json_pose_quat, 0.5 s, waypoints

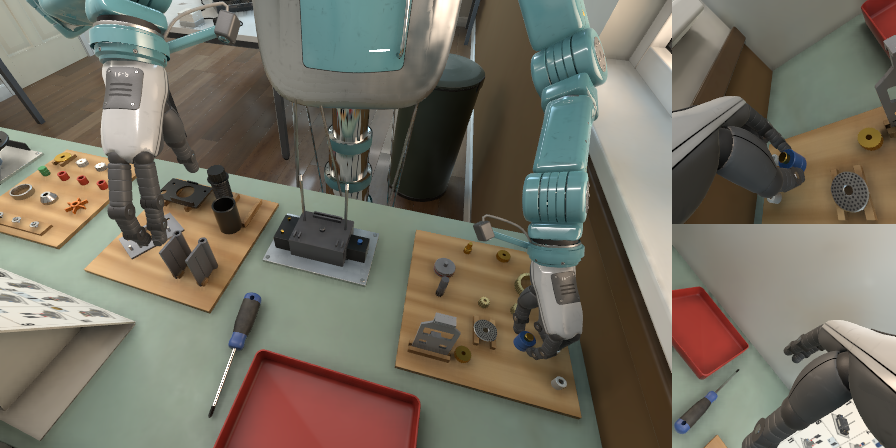R 531 -199 305, 0 0 -100, 100 0 0, 96, tips 15 -12 123, 21 106 124, 4 106 125. L 573 284 75, 1 0 -100, -97 -23 -1, 9, tips 15 -31 124, 16 -67 125, 7 -44 67. Base. Camera 801 0 567, -67 -3 -74, -5 100 1
{"right": {"position": [0.531, -0.199, 0.305], "rotation": [0.000, -0.707, -0.707, 0.000], "gripper": 0.096, "thumb": [0.015, -0.012, 0.123], "index": [0.021, 0.106, 0.124], "middle": [0.004, 0.106, 0.125]}, "left": {"position": [0.573, 0.284, 0.075], "rotation": [0.003, -0.784, 0.621, -0.003], "gripper": 0.009, "thumb": [0.015, -0.031, 0.124], "index": [0.016, -0.067, 0.125], "middle": [0.007, -0.044, 0.067]}, "base": [0.000, 0.000, 0.000]}

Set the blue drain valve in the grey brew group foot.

{"left": {"position": [0.453, 0.127, 0.113], "rotation": [0.000, -0.692, 0.722, -0.002], "gripper": 0.000, "thumb": [0.015, -0.036, 0.123], "index": [0.015, -0.062, 0.124]}}
